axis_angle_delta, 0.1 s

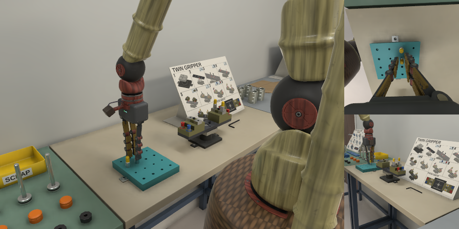R 501 -15 67, 1 -1 -100, 98 -17 1, 19. Camera -35 507 504, 55 -74 -38, -80 -60 1

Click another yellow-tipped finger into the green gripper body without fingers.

position: 0.0 0.0 0.0; rotation: 0.42 -0.90 0.14 0.1; gripper: 0.0
